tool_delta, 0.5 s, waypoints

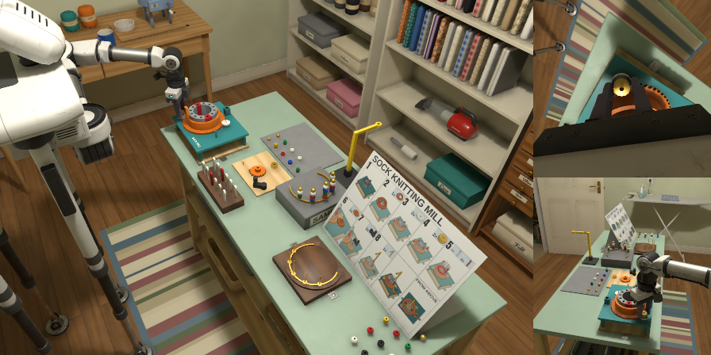R -331 981 1387, 0 100 0, 25 0 97, 29. Base. Camera 1083, 0 69 72, 100 0 0

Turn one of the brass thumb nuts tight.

R500500500500500500486
